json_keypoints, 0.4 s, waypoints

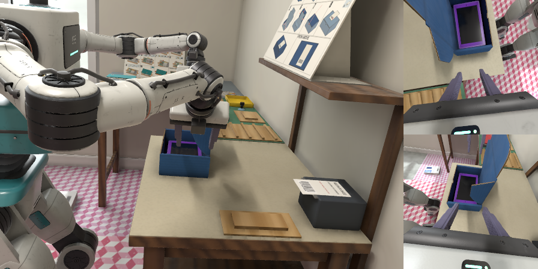R 465 -111 123, 9 67 -74, 99 -15 -1, 74. L 503 239 104, -4 -29 -96, -99 12 0, 54. Base. Camera 322 -928 424, 18 93 -32, 98 -16 9
{"right": {"points": [453.7, -191.0, 211.3, 418.7, -104.2, 122.9, 511.2, -118.0, 122.1]}, "left": {"points": [507.9, 274.0, 218.2, 466.6, 243.4, 103.7, 539.8, 234.7, 103.4]}, "base": [0.0, 0.0, 0.000]}

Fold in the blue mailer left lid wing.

{"right": {"points": [420.0, -121.8, 205.9, 376.7, -78.3, 91.9, 473.2, -91.6, 91.8]}, "left": {"points": [600.9, 302.7, 221.8, 564.3, 250.8, 113.5, 637.9, 246.8, 115.7]}}
